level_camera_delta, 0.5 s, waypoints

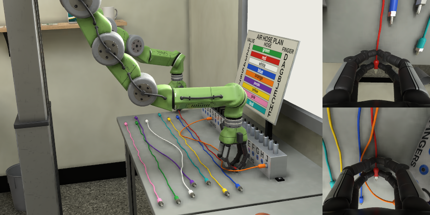R 230 616 1354, 0 100 -1, 94 0 34, 0, tips 19 -7 144, 18 6 143, -18 11 145, -18 -12 145. L 63 607 2066, 0 100 0, -98 0 -22, 0, tips 19 7 144, 18 -5 143, -18 -11 145, -18 11 145. Base. Camera 1429, -1 28 96, 100 4 0

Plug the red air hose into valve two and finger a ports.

R498475505501494500500t500516491i500477487m500470483r500530483 L502473496500507500500t500484491i500523486m500530483r500471483 B500500500
